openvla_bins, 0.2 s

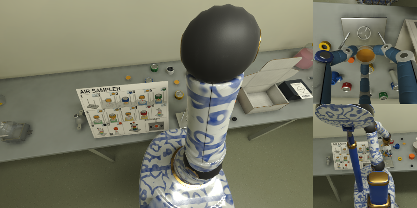R 194 14 711, 0 51 86, -94 -28 17, 34, tips 0 -24 146, 22 13 146, -22 13 147. Base. Head -6 60. Camera 780, 0 -50 -87

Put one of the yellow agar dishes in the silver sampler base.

129 147 159 128 128 128 34 128 128 128 128 128 128 128 128 128 128 128 128 128 128
